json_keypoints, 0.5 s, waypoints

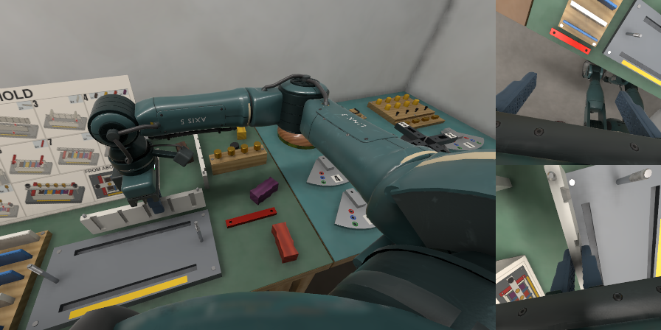R 434 -27 86, 0 -1 -100, -97 25 0, 11. L 327 309 241, 0 -1 -100, 0 -100 1, 110. Base. Camera 99 -44 468, 61 -39 -69, -53 -85 0
{"right": {"points": [434.8, -26.3, 206.4, 449.5, -31.1, 86.4, 419.3, -23.2, 86.4]}, "left": {"points": [327.5, 309.9, 361.3, 327.3, 243.9, 241.9, 327.3, 373.9, 240.8]}, "base": [0.0, 0.0, 0.000]}

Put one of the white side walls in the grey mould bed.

{"right": {"points": [421.5, 18.4, 194.0, 431.3, 16.0, 74.0, 411.9, 21.1, 74.0]}, "left": {"points": [327.4, 310.0, 361.3, 327.2, 243.9, 242.0, 327.3, 373.9, 240.7]}, "base": [-0.1, 0.2, 0.000]}
